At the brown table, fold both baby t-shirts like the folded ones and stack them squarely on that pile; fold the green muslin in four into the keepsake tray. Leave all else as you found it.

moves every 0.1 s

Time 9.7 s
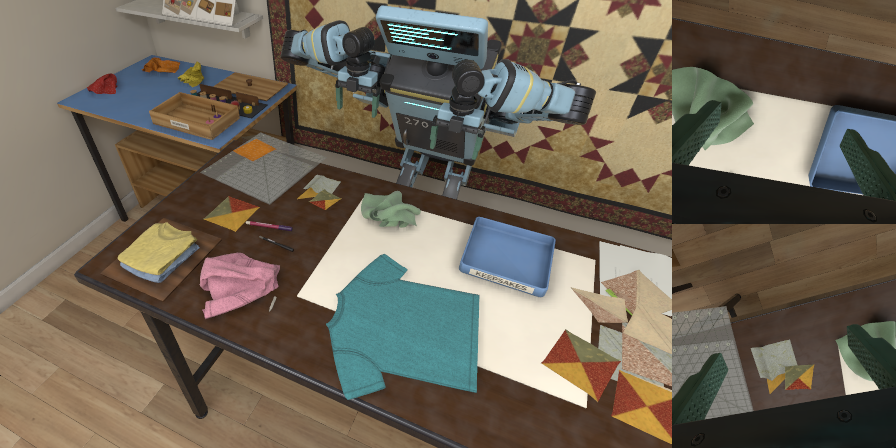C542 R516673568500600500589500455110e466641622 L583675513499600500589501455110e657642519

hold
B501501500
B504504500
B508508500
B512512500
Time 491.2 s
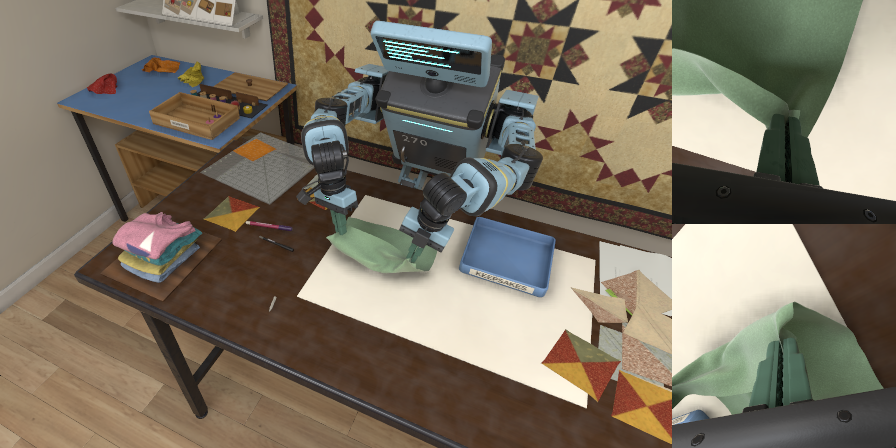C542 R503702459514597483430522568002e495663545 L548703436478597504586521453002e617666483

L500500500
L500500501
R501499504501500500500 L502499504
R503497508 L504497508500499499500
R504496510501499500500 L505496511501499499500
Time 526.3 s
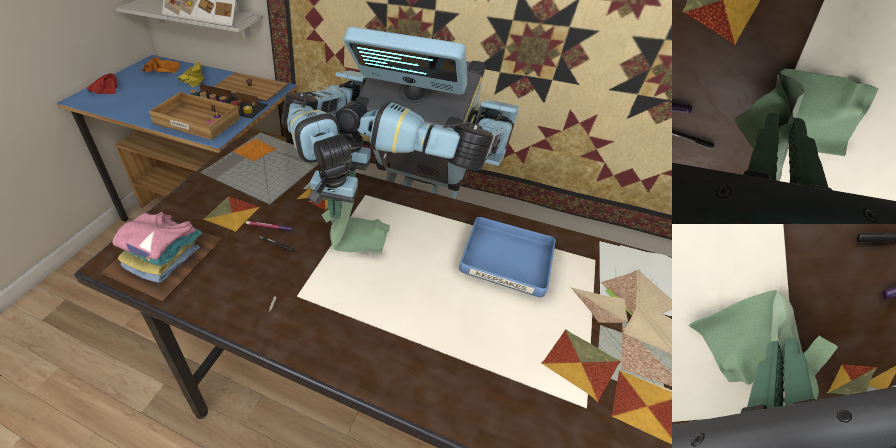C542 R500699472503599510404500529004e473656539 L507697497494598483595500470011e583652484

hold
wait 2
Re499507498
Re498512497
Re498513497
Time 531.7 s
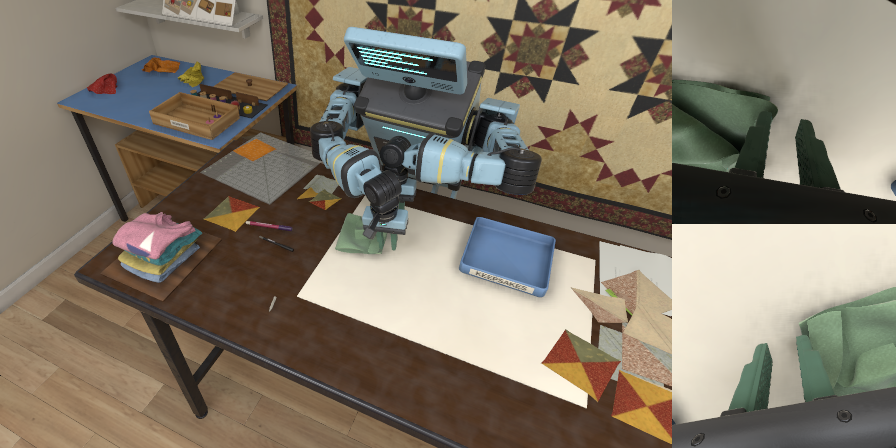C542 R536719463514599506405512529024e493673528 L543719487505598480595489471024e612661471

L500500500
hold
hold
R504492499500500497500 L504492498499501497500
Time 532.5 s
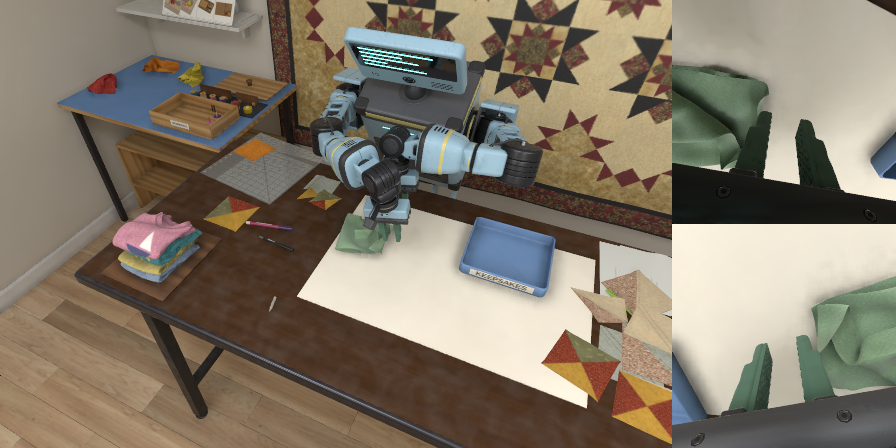C542 R538709462521598505406518529024e494669528 L545709487511597478594482470024e611655473

R498470501 L497471500
R498482501500500499500 L498482500
hold
L499500500
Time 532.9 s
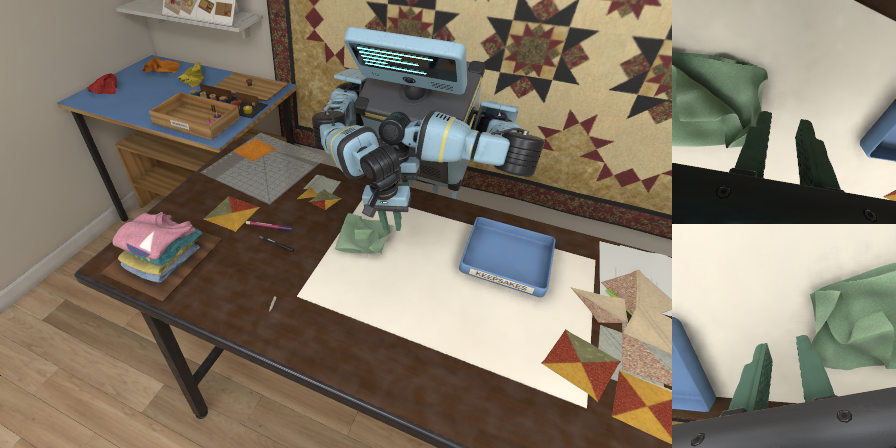C542 R537701463521598505406519529024e495665528 L545700487512597478594482470024e611650475

R500500500
L501500500
R497500502500499501500 L505499499
R493500504 L509497497501500501500
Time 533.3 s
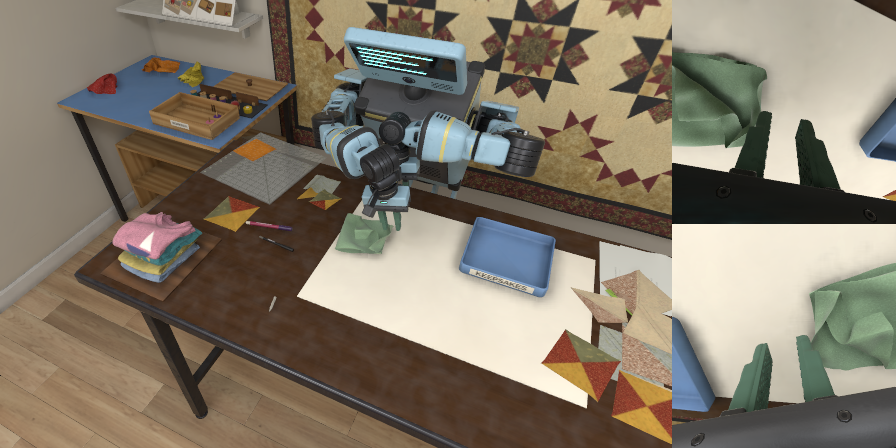C542 R537701463521598505406519528024e495665529 L546700487512597478594482471024e612650475

R490500506499500501500 L512496497502501502500
R489500507499500501503 L513495497502501503500
R488500507500500501500 L515495496502501503500
R487500507500499502500 L516494496502502502500
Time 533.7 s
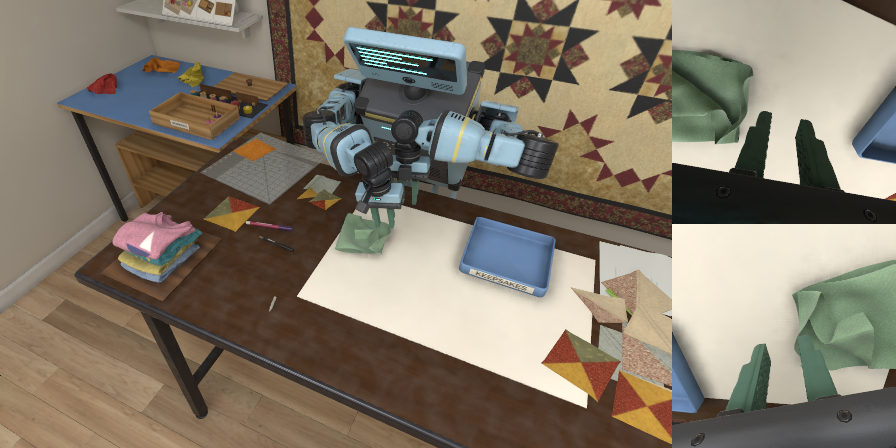C542 R532701466519598504406517528027e487665530 L551698485507598480594487469024e620651473

R486500508 L518494495502502502500
R485500509499500502500 L519493495502501503500
R485500510499500502500 L520492495502501503500
R484500511499499502500 L520492495502502502500e527500502
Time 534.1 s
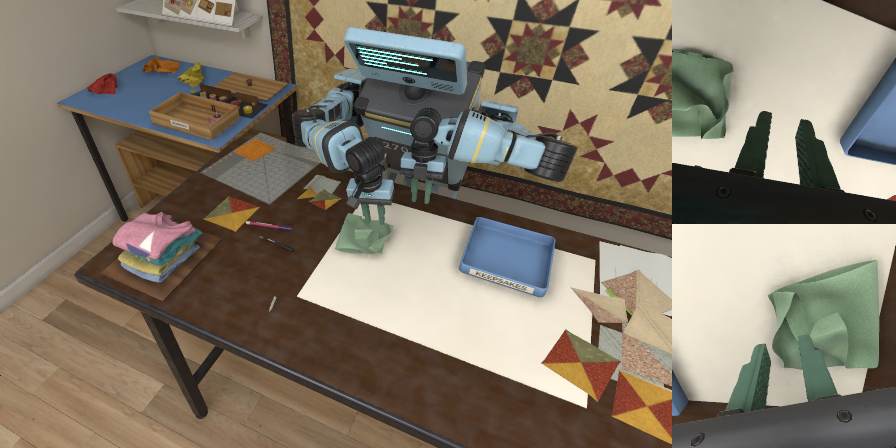C542 R526701469516599503405515527027e480665533 L560695483503599483594492466024e631653473

R483500511 L521492494502502502500
R482502512499499501500 L522491494502502502500
R481504513499498502500 L523490494502502502500
R480506514498498503500 L523490494502501503500
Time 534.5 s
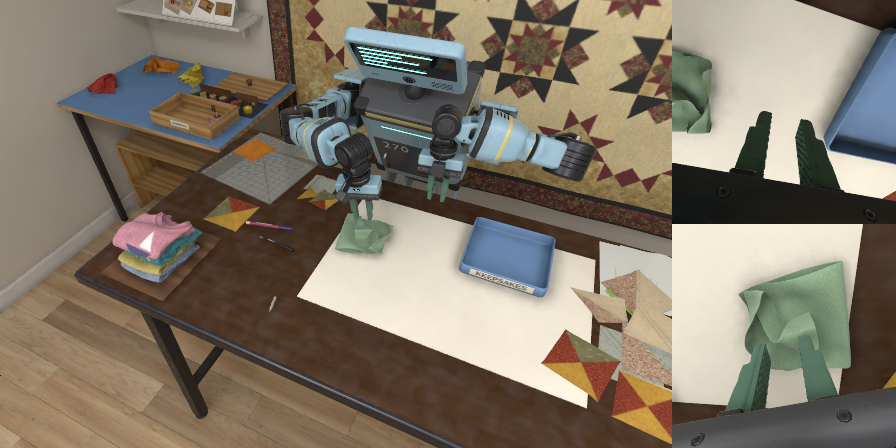C542 R518702475514599501404513525027e470666537 L569691481498599486593496463024e644654475

R480509515 L524490493502501503500
R482510514499499502500 L523490494502502502500
R485511511499499502500 L521490494
R488511509499499501500 L520491494501502500500e520501508
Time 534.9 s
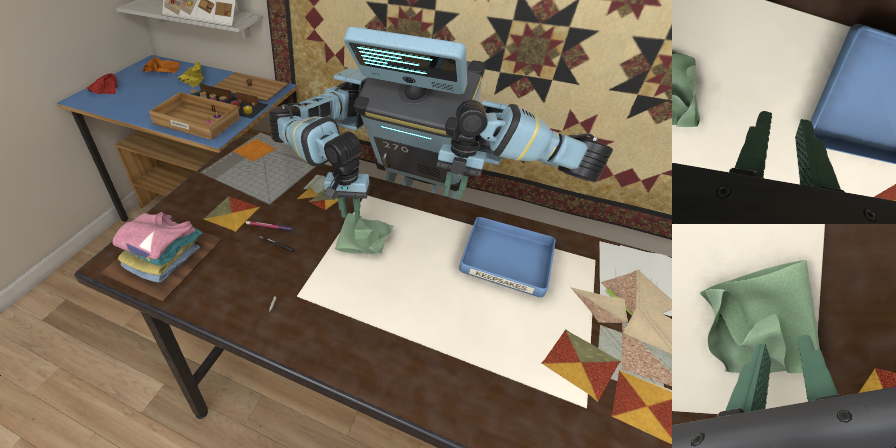C542 R510706480511599498403511523027e461668543 L580687479494599488592501461024e655657478

R491512507 L518492495
R495512505 L516493496500502500500
R497512503 L514494496500502500500
R498513502500500501500 L513495496500502500500
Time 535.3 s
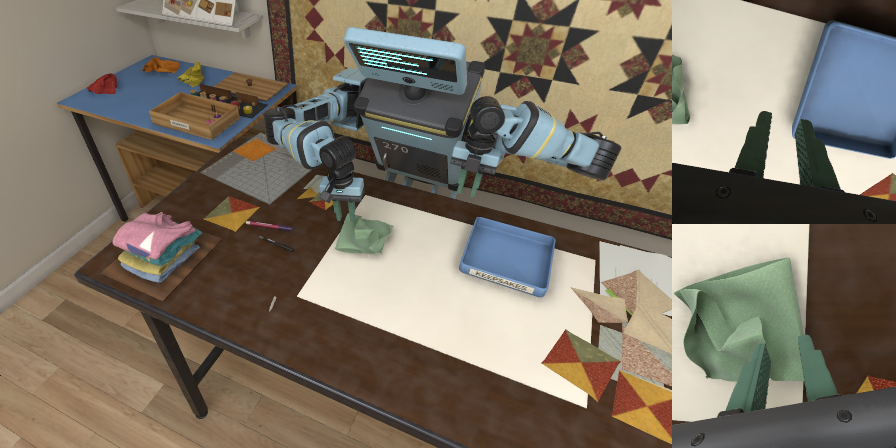C542 R507712483510599498403511522027e457671545 L587683477493599489591502458024e662658481

R498514502 L511495497500502499500
R499514502 L509495498500502499500
R499512501 L507496498
R499510500 L506497498499501500500
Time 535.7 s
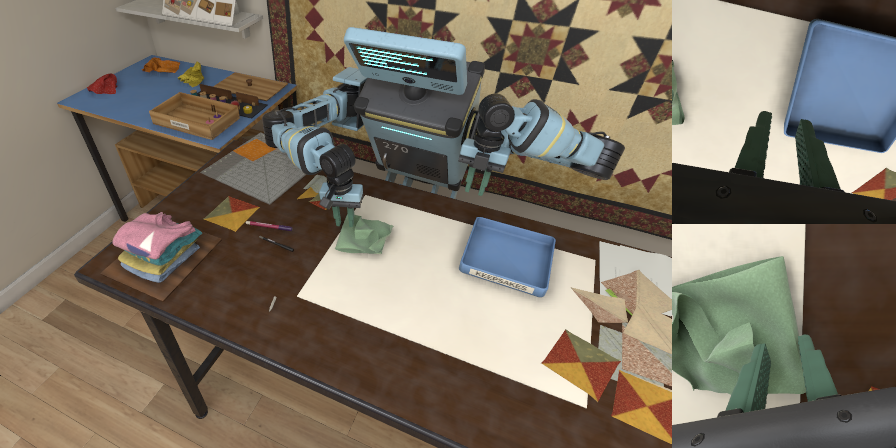C542 R506717484510600498403510522027e456674546 L591681476494599490589501455024e664659483

R500506500
R500502500
L500500500
hold
R500501500500500500504
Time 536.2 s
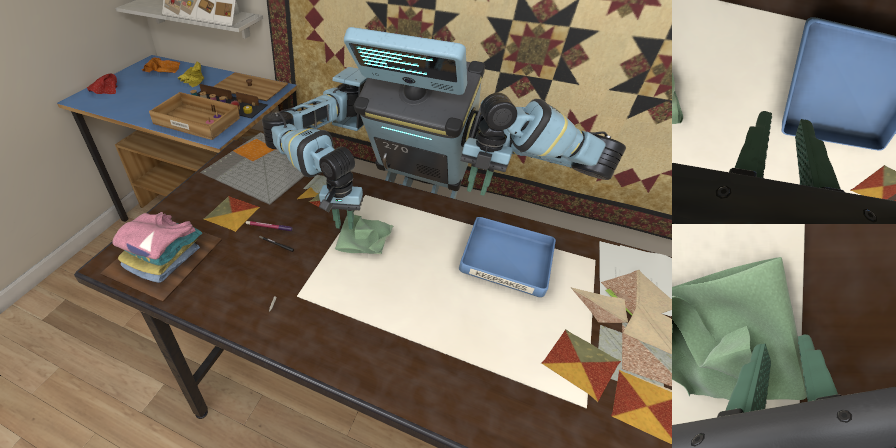C542 R506719484510600498403510522027e456675546 L592681476493599489589501455024e665659483

R499505500
R497510499
R498512499
R499512500
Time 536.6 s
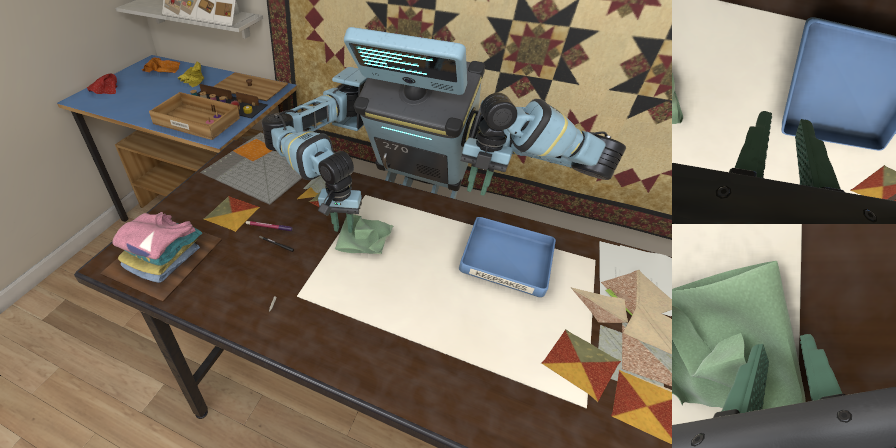C542 R505723483510600498403510522031e455677546 L592681476493599489589501455024e665659483

R500511500
R500508500
R500504500
hold
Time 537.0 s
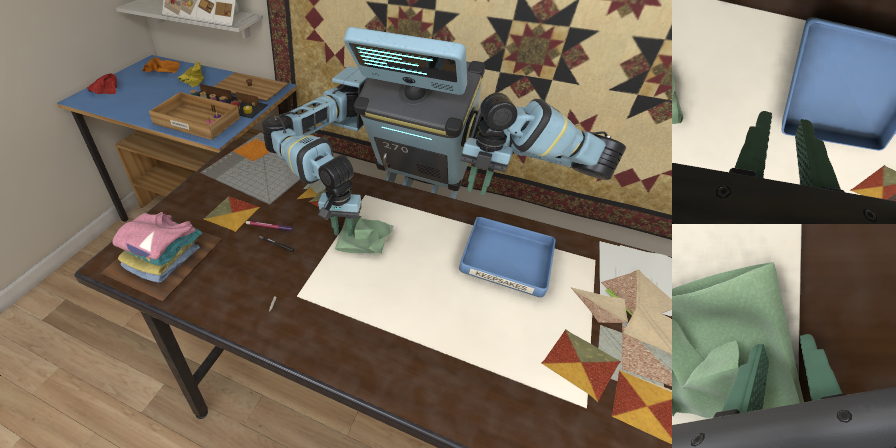C542 R505726483510600498403510522031e455679547 L592681476493599489589501455024e665659483

hold
R501502500500500500496
hold
R501502500500500499494
R502502499
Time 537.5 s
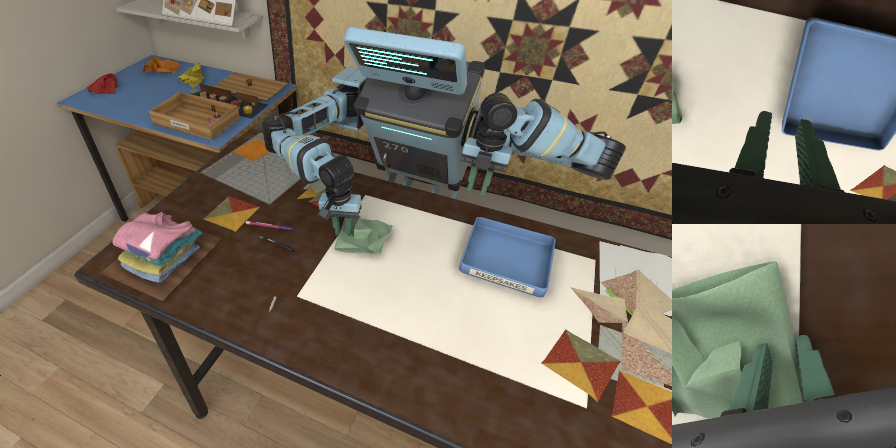C542 R505726483510599497403510522024e455679547 L592681476493599489589501455024e665659483

R502502499501500500496
hold
R502502500
hold
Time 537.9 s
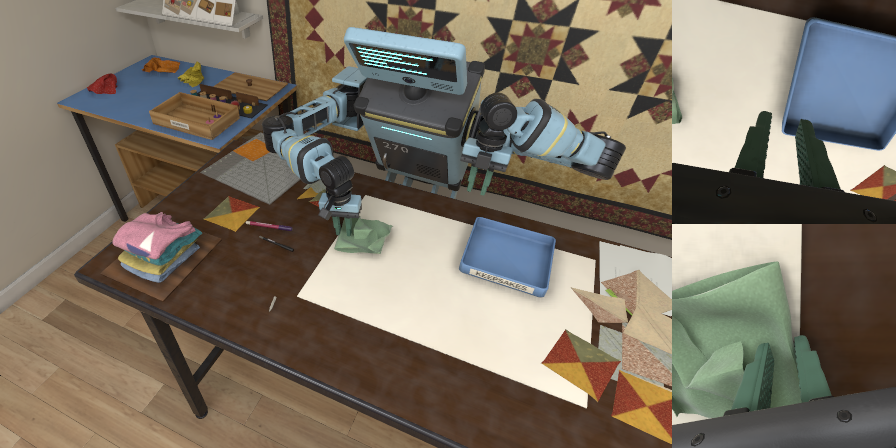C542 R505726483510600498403510523021e455679546 L592681476493599489589501455024e665659483

R502502500500500499495
R503502500
hold
R502502500500499500500
R502502500500499500496
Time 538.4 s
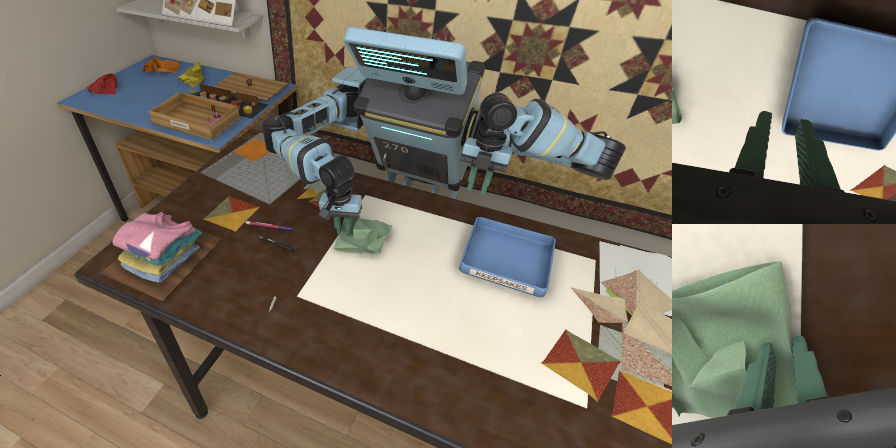C542 R506726483510600498403510522017e455679546 L592681476494599489589501455024e665659483

hold
R502502499500500500493
R504502499500500500493
R504503499
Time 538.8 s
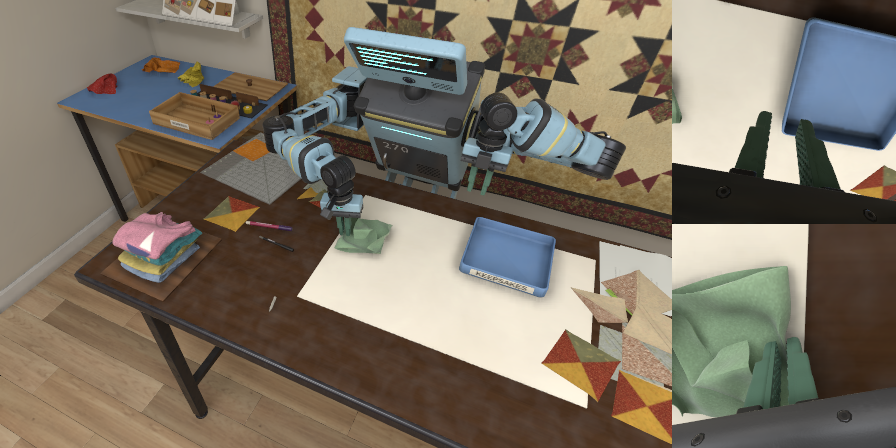C542 R507726483510599497403510522008e456679546 L592681476493599489589501455024e665659483

hold
hold
hold
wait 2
R501497500
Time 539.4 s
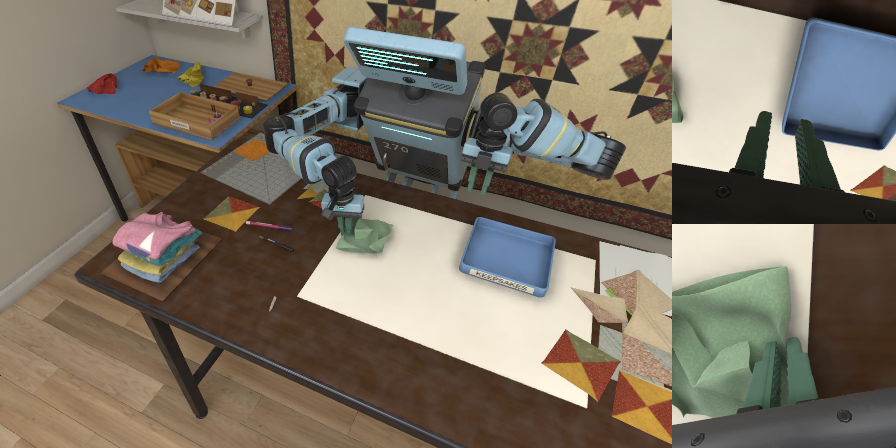C542 R507725483510599498403510522008e456679546 L592681476493599489589501455024e665659483

R502490500501500501500
R503485500501500502500
R504481500500500503495
R505479501501501504500
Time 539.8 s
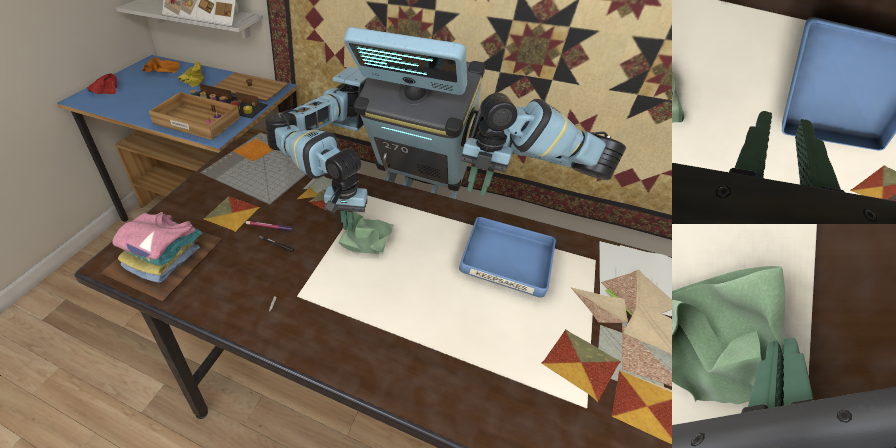C542 R509719483506600498403507522003e458675544 L592681476493599489589501455024e665659483

R506478500501501505500
R508477499502502506500
R509476499502503507500
R509475500502503507500e518475493
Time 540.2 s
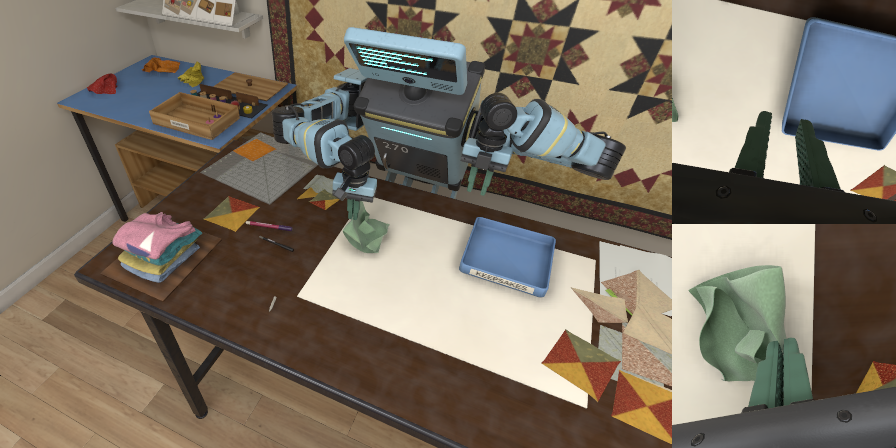C542 R512708483497600501403497526003e464667541 L592681476494599489589501455024e665659483

R508475501502503508500e519471495
R507474503503504508500e520467498
R506475504503504507500e519469500
R505475504503504506500e519470502
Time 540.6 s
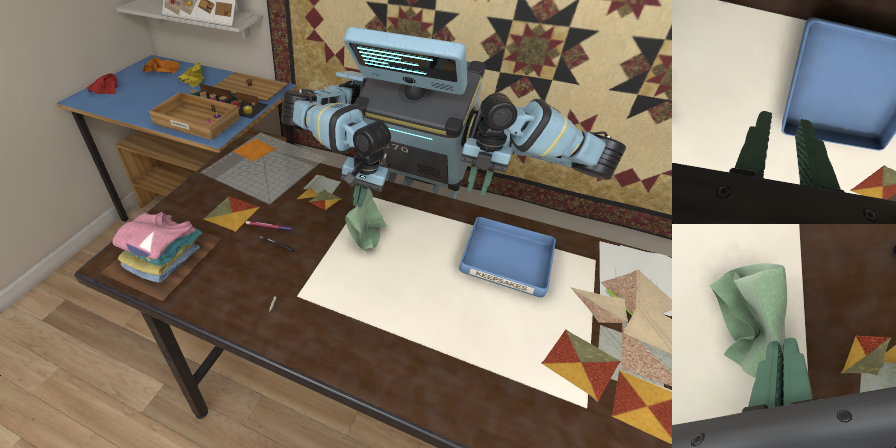C542 R515697484486599505406485531003e473654540 L592681476494599489589501455024e665659483

R504475505503504506500e519473502
R504476506502505506500e517478502
R504478506502504506500e516483501
R504479505502504506500e517483502
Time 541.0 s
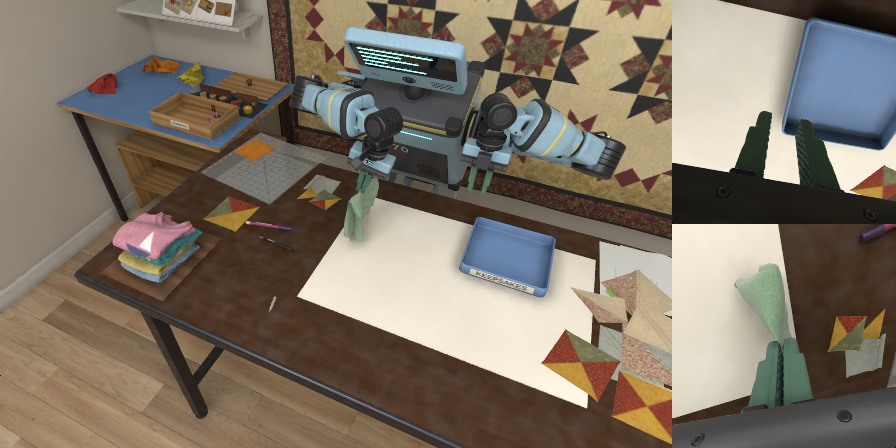C542 R517687486477597510410476536003e481644541 L592681476494599489589501455024e665659483

R503481505502504505500e517482503
R503484505502503505500e514486503
R502487504502503504500e512491501
R502493502501502502500
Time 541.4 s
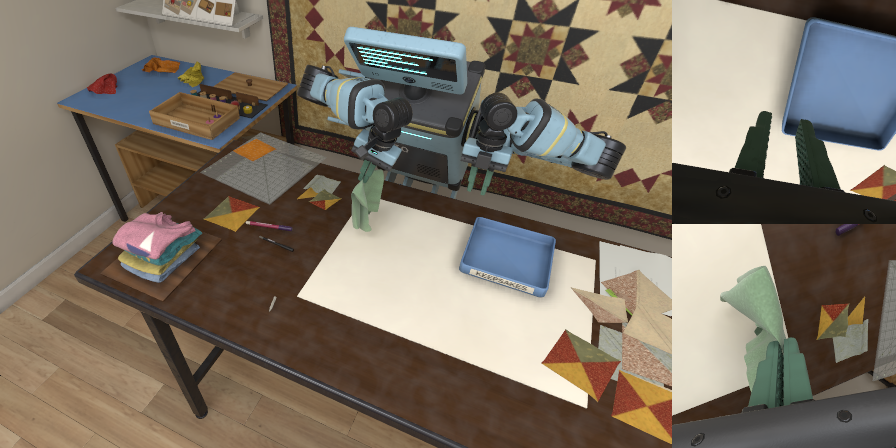C542 R518680488472595513414469540003e487638542 L592681476493599489589501455024e665659483

R500498501
hold
hold
hold
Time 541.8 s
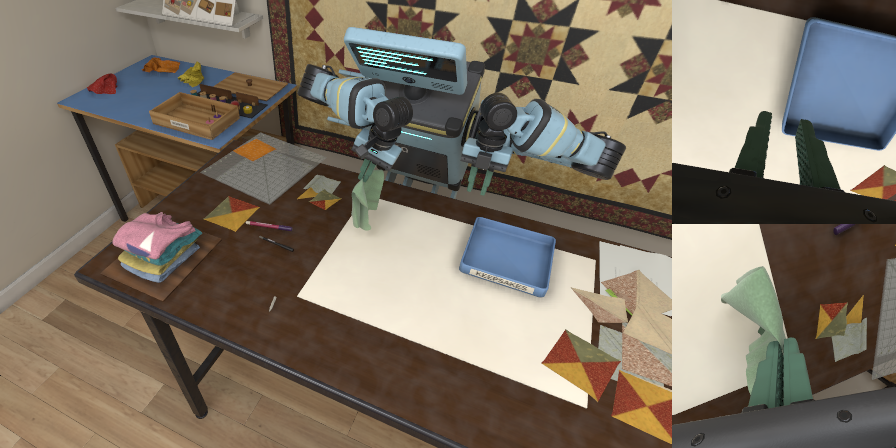C542 R518680488472595513414469540003e487637542 L592681476493599489589501455024e665659483

hold
hold
hold
hold
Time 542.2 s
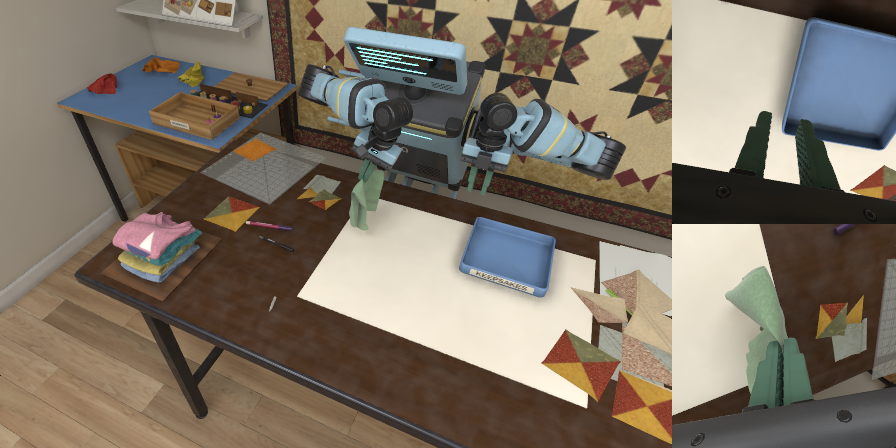C542 R518680488472595513414469540003e487637542 L592681476493599489589501455024e665659483

hold
hold
hold
hold
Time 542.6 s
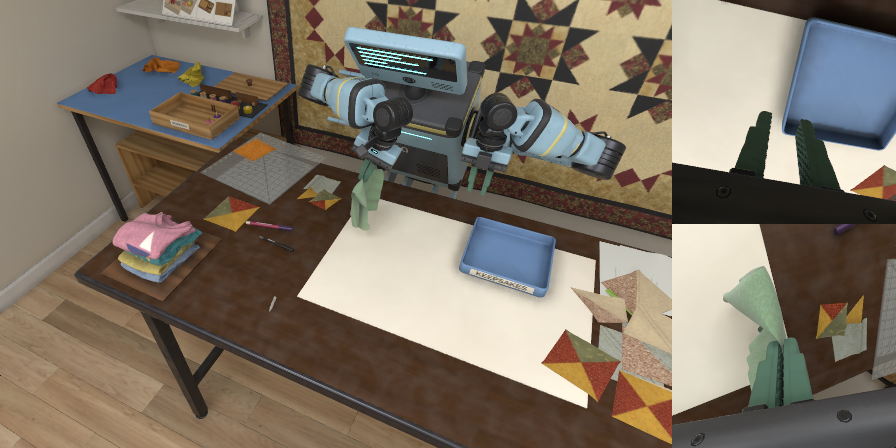C542 R518680488472595513414469540003e487637542 L592681476493599489589501455024e665659483

hold
hold
hold
hold
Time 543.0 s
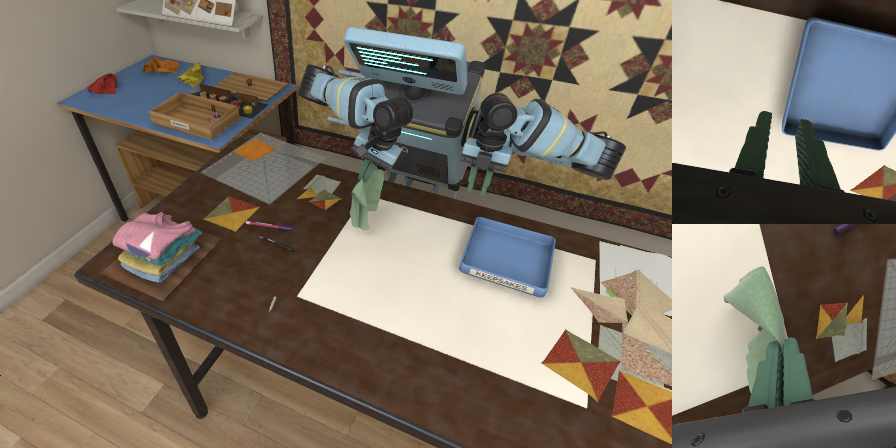C542 R518680488472595513414469540003e487637542 L592681476493599489589501455024e665659483

hold
hold
hold
hold
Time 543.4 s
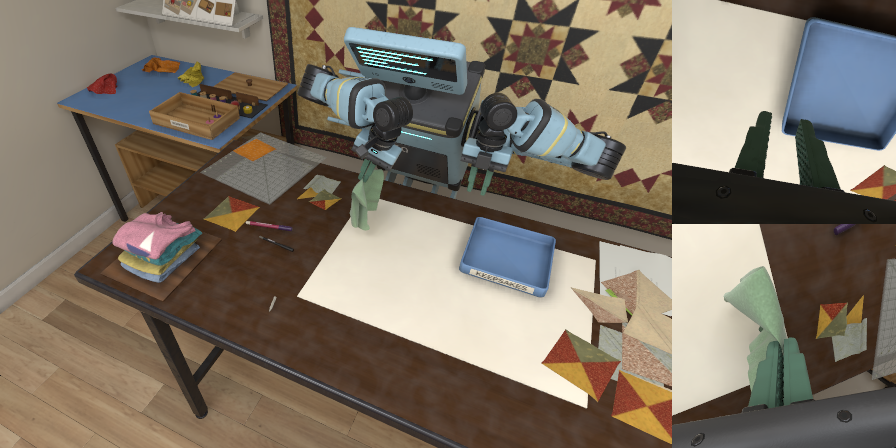C542 R518680488472595513414469540003e487637542 L592681476493599489589501455024e665659483

hold
hold
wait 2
R503496499497500495500
R506493499495500489500
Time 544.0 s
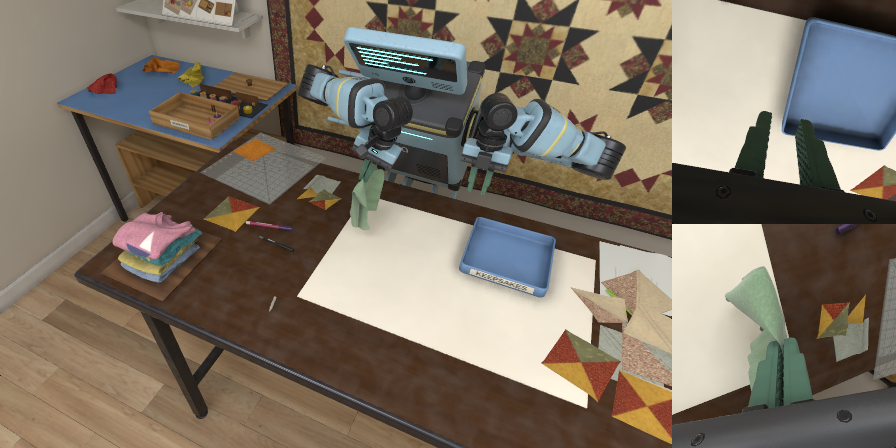C542 R519679488475596512413472540003e486637542 L592681476493599489589501455024e665659483

R508490500493500486500
R509489499492500485500 L500500500
R509490499493500485500
R508492499495500487500
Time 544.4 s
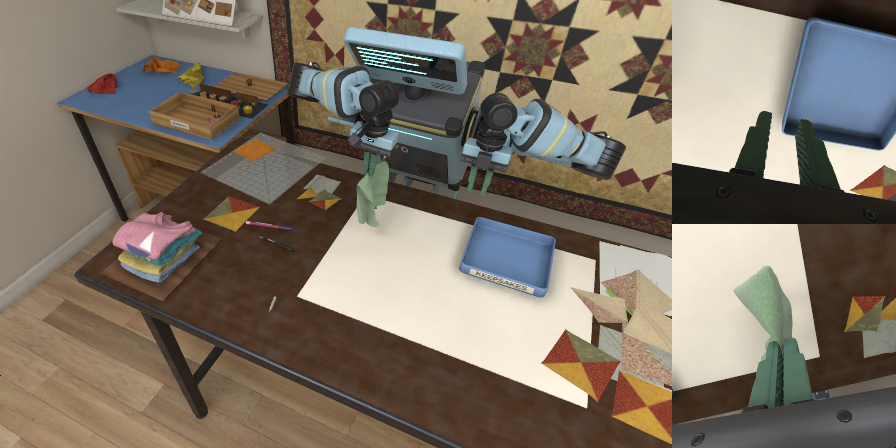C542 R522675488496600501409496542003e478637546 L592681476493599489589501455024e665659483

R504495499497500493500
hold
hold
hold
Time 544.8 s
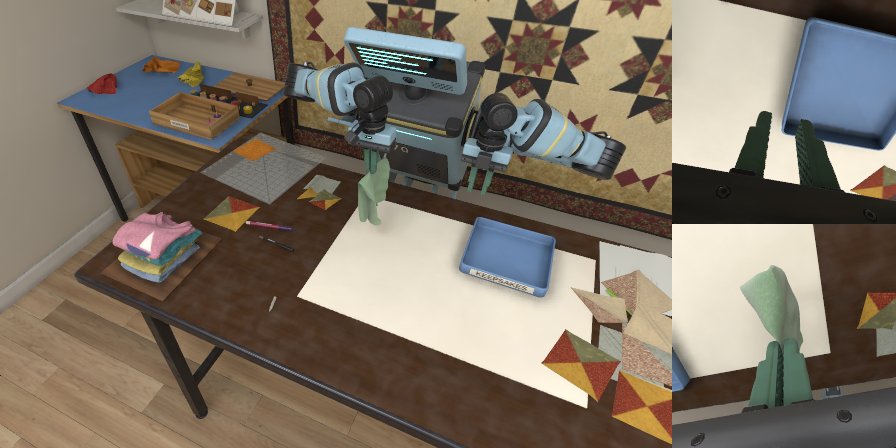C542 R523673488503600499409503542003e476638547 L592681476493599489589501455024e665659483

hold
B500501500
B499504500
B498508500
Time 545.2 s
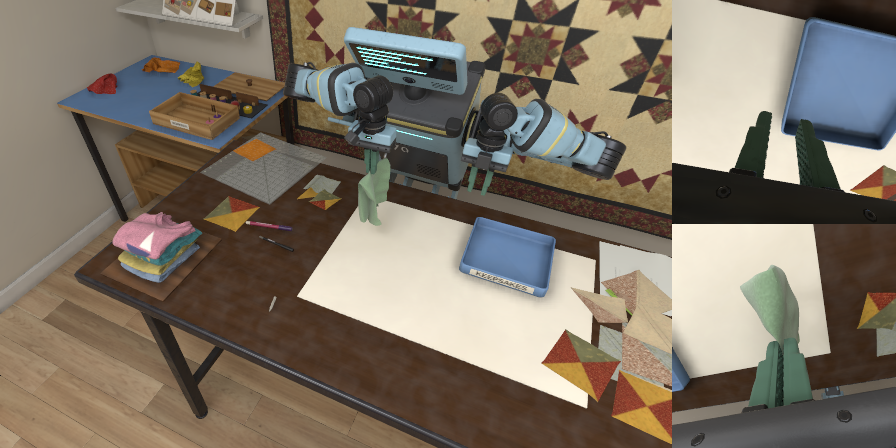C542 R524674488503600499409503542003e476638547 L593681476494599489589501455024e666659483

B498511500
B498514500
B497517500
B497520500
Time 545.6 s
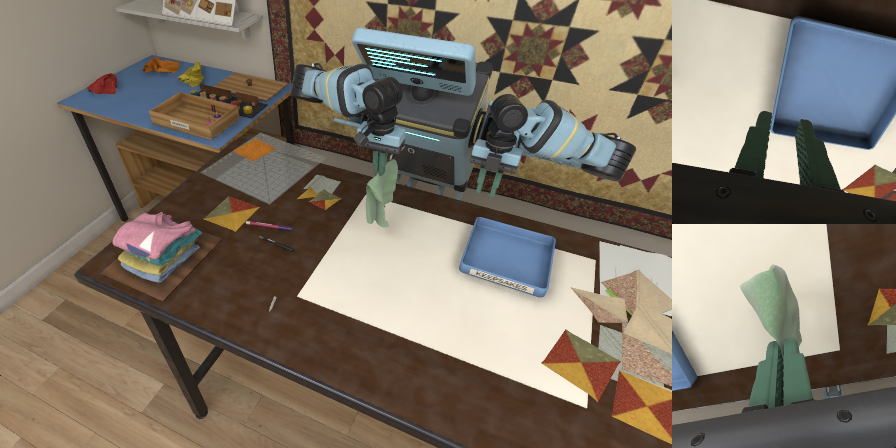C542 R530674486503600499409503542003e482638545 L598681474494599489589501455024e672659481

B496523500
R501500500 B496525500
B496527500
B495530500
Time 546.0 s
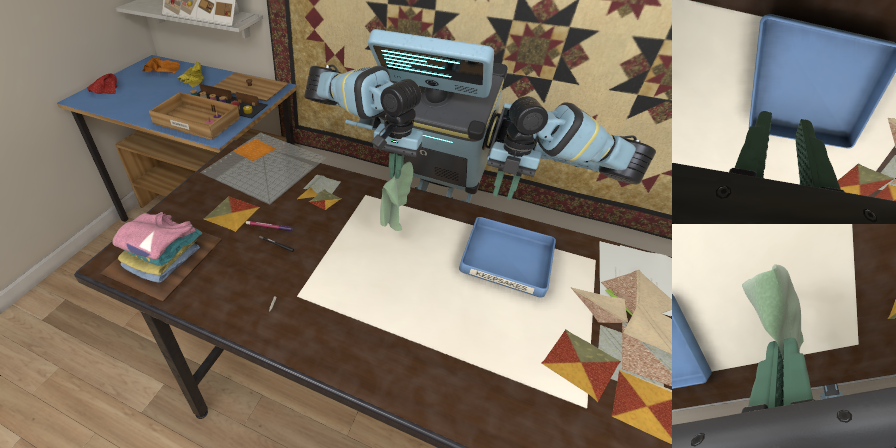C542 R540674483503600499409503542003e493638542 L609681470494599489589501455024e682659478

B494532500
B494533500
B495535500
B495536499
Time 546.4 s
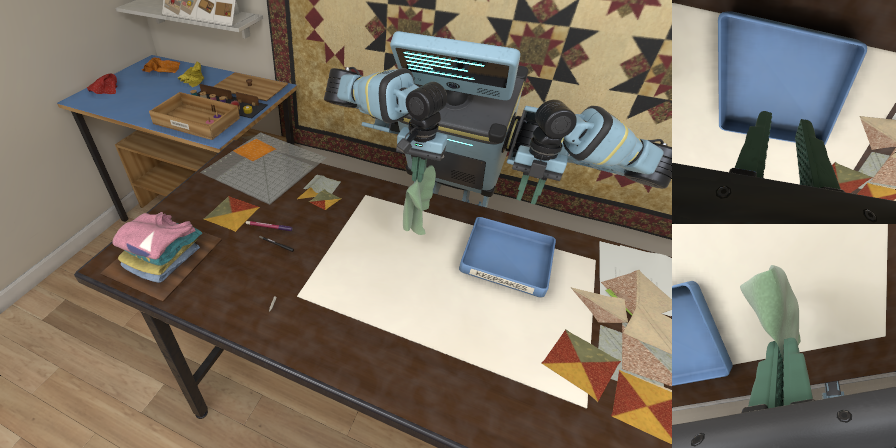C542 R555673478503600499409503542003e507638537 L624681466494599489589501455024e697659473

B494537499
B493538500
B493538500
B494539500
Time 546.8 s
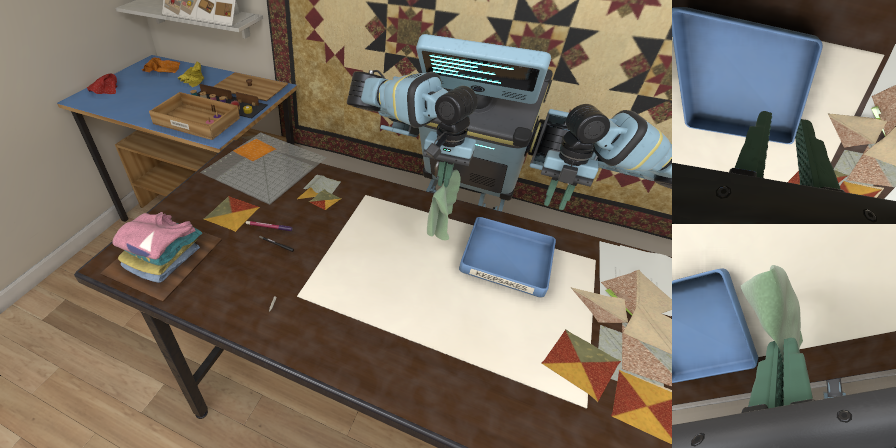C542 R571674473503600499409503542003e523638532 L640681461493599489589501455024e713659468

B494539500
B494538500
B494537500
B494536500
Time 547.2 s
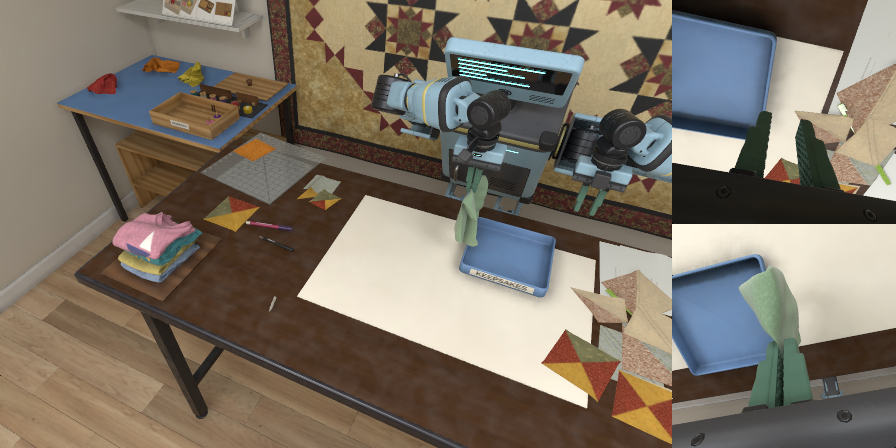C542 R587674467503600499409503542003e539638527 L656681455493599489589501455024e729659462

B494535500
B494533500
B495531500
B495529500
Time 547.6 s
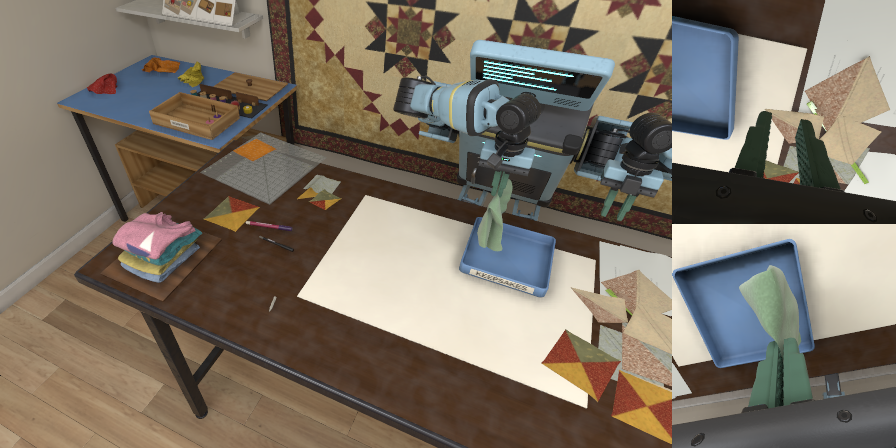C542 R601674463502600499409503542003e554638522 L670681451493599489589501455024e743659458

B495528500
B496525499
B497522499
B497519500
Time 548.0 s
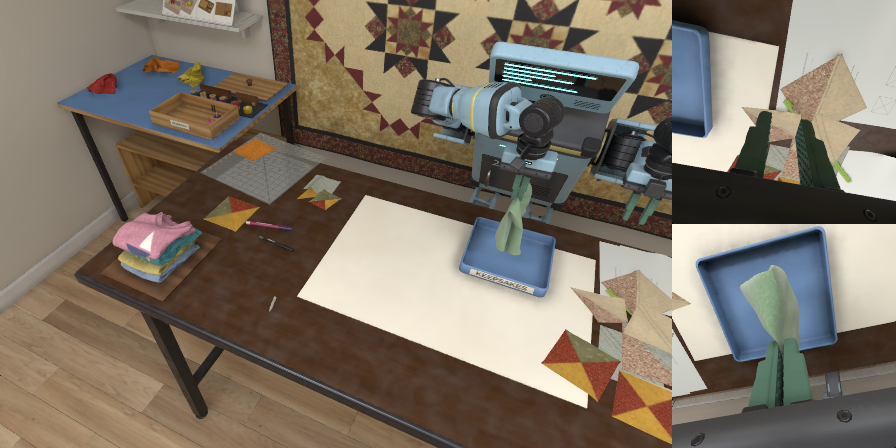C542 R612674459502600499409503542003e564638519 L681681447493599489589501454024e754659454

B497516500
B498514500
B498510500
B499507500
